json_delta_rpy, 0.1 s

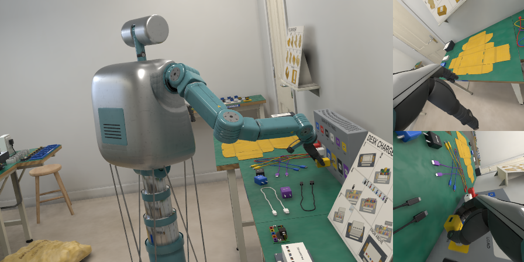R 369 -595 881, 36 -34 -87, 70 71 1, 30, tips 15 23 124, 24 69 125, 6 69 125. L 375 165 1015, 0 0 -100, -100 0 0, 96, tips 15 12 123, 21 -106 124, 4 -106 125. Base. Camera -1151 -1555 1424, 67 72 -20, 70 -69 -15

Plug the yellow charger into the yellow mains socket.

{"right": {"position": {"x": 1.1, "y": -1.1, "z": 0.4}, "grip": 0.16}}
